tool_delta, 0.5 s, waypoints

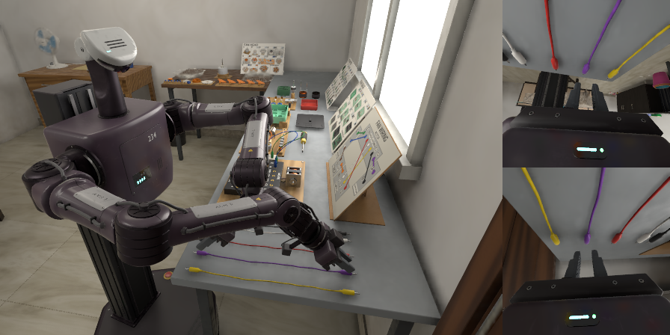R 245 610 537, 71 71 -2, 3 -1 100, 21. L -149 603 613, -71 71 2, -2 0 -100, 21. Base. Camera 657, -1 50 86, 100 1 0

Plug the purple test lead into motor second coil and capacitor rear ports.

R522505520501500499500 L527497530500500501500 B500500500
